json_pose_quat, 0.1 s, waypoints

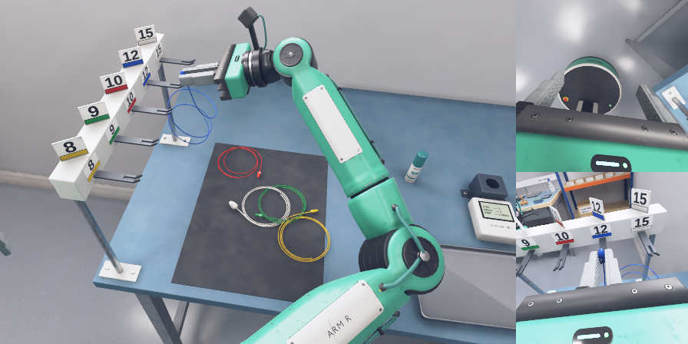R 587 -494 304, 58 77 -26, 80 -60 0, 10. L 500 -25 120, 0 0 -100, 0 -100 0, 110. Camera 0 -321 733, 56 -32 -76, -47 -88 2
{"right": {"position": [0.587, -0.494, 0.304], "rotation": [0.271, -0.710, -0.357, -0.544], "gripper": 0.010}, "left": {"position": [0.500, -0.025, 0.120], "rotation": [0.001, -1.000, 0.000, 0.001], "gripper": 0.110}}

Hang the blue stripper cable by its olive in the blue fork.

{"right": {"position": [0.600, -0.478, 0.303], "rotation": [0.272, -0.711, -0.356, -0.541], "gripper": 0.000}, "left": {"rotation": [0.000, -1.000, 0.000, 0.001]}}
